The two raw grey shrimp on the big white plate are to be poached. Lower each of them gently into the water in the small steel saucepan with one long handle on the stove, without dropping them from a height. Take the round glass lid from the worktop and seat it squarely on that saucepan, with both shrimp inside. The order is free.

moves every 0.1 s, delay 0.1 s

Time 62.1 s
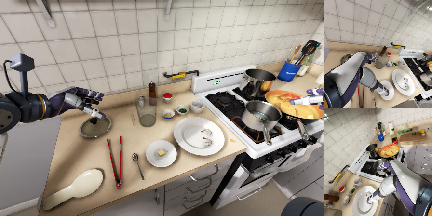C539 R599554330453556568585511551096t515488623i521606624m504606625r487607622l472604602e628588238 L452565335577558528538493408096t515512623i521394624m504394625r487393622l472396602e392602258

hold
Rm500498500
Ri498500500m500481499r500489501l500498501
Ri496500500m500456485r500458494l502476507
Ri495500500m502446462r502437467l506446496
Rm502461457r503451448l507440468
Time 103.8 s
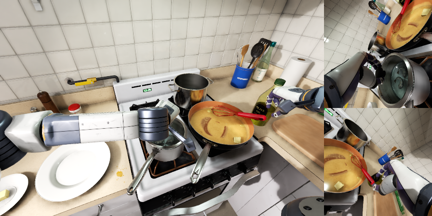C539 R601582349515595529493472596012t515528624i515566626m507543574r490540566l479539560e623511241 L504595346482590541445525420030t515477624i524432625m506431625r490457556l478459551e416554292

hold
L500500499
hold
hold
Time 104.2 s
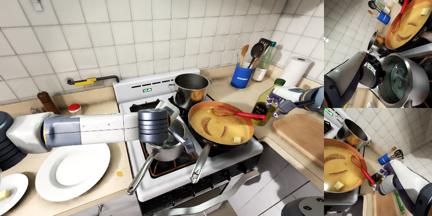C539 R601581349515595529493472596012t515528624i515566626m507543574r490540566l479539560e623511241 L504596346482589541445525420030t515477624i524432625m506431625r490457556l478459551e416555292

L500501500t501486497i499507498m500507498
Lt501500500i500501500m500501500
Lt500502500i500498500m500498500
Lt500504500i500496500m500496500
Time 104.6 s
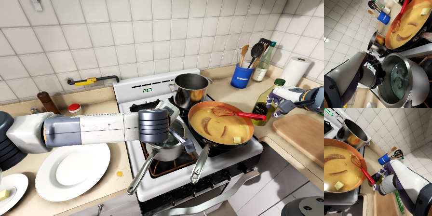C539 R601581349515595529493472596012t515528624i515566626m507543574r490540566l479539560e623511241 L504596346482589541445525420033t515478624i524431626m506430626r490457556l478459551e416555293

Lt500509500i500489500m500490500r500501502l500501501
Lt500513500i500487500m500487500r500501504l501503503
Lt501512500i500491500m500492500l501502505
Lt501505500i500497500r500501506l500501503
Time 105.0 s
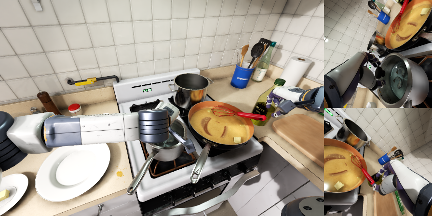C539 R601581349515595529493472596012t515528624i515566626m507543574r490540566l479539560e623511241 L504596346482589541445525420056t514489624i524419626m506418626r490458559l479461553e416555292

Lt500499500m500501500l500500502
Lt500497500r500501504l500500502
L500496500r500500502
L500488500r500500502l501500502
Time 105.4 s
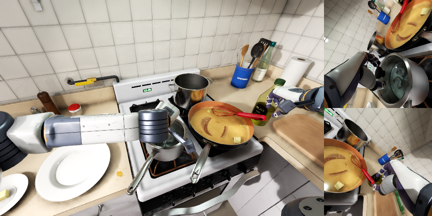C539 R601581349515595529493472596012t515528624i515566626m507543574r490540566l479539560e623511241 L504596346482589541445525420057t515490624i524418626m506418626r490460564l478461557e416555293

L499476499t500499500l501500502e498490499
L499465498
L496460492l500500501
L493457484
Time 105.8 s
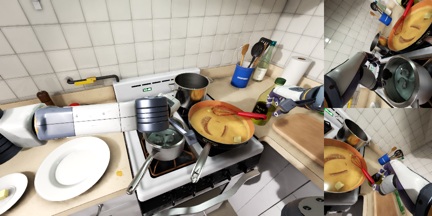C539 R601581349515595529493472596012t515528624i515566626m507543574r490540566l479539560e623510241 L503585345482589541445525420056t515489624i524418626m506418626r490459566l479461559e416551292

L489463475
L487470469
L487478470500500500500
L489485476
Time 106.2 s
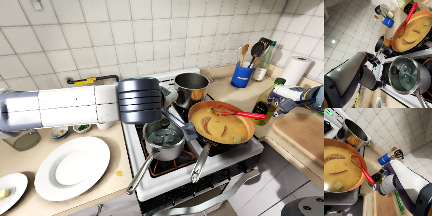C539 R601581349515595529493472596012t515528624i515566626m507543574r490540566l479539560e622510241 L499571335482589541445525421056t515489624i524418626m506418626r490459566l478461559e412541289

L493491485
hold
L500499499
hold
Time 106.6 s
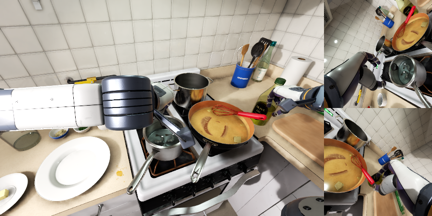C539 R601581349515595529493472596012t515528624i515566626m507543574r490540566l479539560e623510241 L497568330482589541445525421056t515489624i524418626m506418626r490459566l478461559e408538287

hold
hold
hold
hold
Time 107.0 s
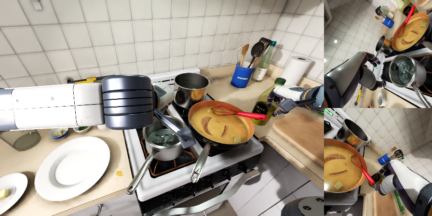C539 R601581349515595529493472596012t515528624i515566626m507543574r490540566l479539560e623510241 L497567330482589541445525421056t515489624i524418626m506418626r490459566l478461559e408538287

hold
hold
hold
hold
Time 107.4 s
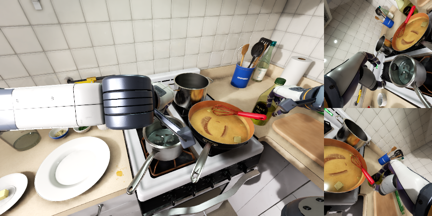C539 R601581349515595529493472596012t515528624i515566626m507543574r490540566l479539560e622510241 L497568330482589541445525421056t515489624i524418626m506418626r490459566l478461559e408538287

done
